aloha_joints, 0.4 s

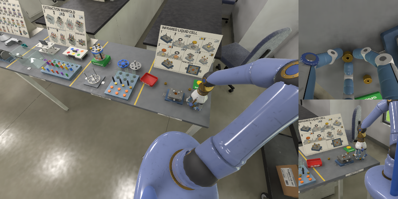R joints 44 36 43 122 -40 38 2, 437 -53 19, -1 1 -100, 91 42 0, 22, tips 0 -20 147, 15 9 147, -16 10 147. Torso joints 528. Base. Camera 8 164 702, 52 10 -85, 18 -98 0
[0.774, 0.625, 0.752, 2.132, -0.691, 0.657, 0.027, 0.15, 0.000, -0.020, 0.147, 0.015, 0.009, 0.147, -0.016, 0.010, 0.147, 0.528, 0.000, 0.000, 0.000]

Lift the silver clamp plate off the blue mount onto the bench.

[0.789, 0.608, 0.770, 2.130, -0.670, 0.674, 0.010, 0.17, 0.000, -0.020, 0.147, 0.017, 0.010, 0.147, -0.017, 0.010, 0.147, 0.528, 0.000, 0.000, 0.000]
